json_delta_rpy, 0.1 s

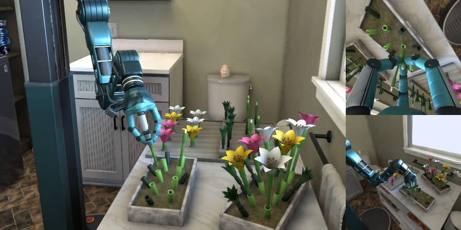R 354 -427 169, 26 -4 -97, -21 97 -9, 7, tips 0 -12 150, 10 6 150, -10 6 150. Base. Camera 527 -1429 585, -10 94 -32, 99 10 0

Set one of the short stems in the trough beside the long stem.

{"arm": {"position": {"x": 1.2, "y": -0.7, "z": -5.3}, "grip": 0.00}}
